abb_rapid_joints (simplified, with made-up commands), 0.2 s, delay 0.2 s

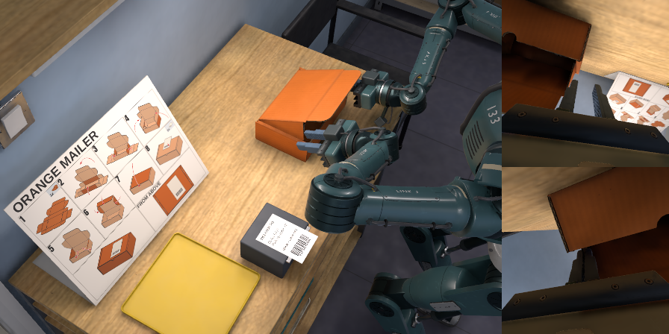R joints 77 35 -110 125 -11 -94 111, 499 -111 92, 97 -4 -23, 5 100 7, 2. L joints 106 38 -125 136 18 -79 120, 470 129 115, 87 -5 -49, 2 100 -8, 28. Torso joints 360. Base. Camera 160 909 1143, 30 -51 -81, -86 -51 0
T_ROB_R: MoveAbsJ [76.7,34.8,-110.1,124.8,-10.9,-93.7,111.0], v10, fine, tool0;
T_ROB_R: g_MoveTo 1.8;
T_ROB_L: MoveAbsJ [106.0,38.1,-125.3,135.7,18.2,-79.1,119.6], v10, fine, tool0;
T_ROB_L: g_MoveTo 28.1;
Set_torso [360.2];
Set_base [0.0,0.0,0.0];

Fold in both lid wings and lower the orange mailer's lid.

T_ROB_R: MoveAbsJ [76.6,34.8,-110.0,124.7,-10.7,-93.7,111.1], v10, fine, tool0;
T_ROB_R: g_MoveTo 0.5;
T_ROB_L: MoveAbsJ [116.0,50.8,-125.3,129.7,42.7,-52.6,94.9], v300, fine, tool0;
T_ROB_L: g_MoveTo 36.1;
Set_base [-0.2,0.0,0.0];
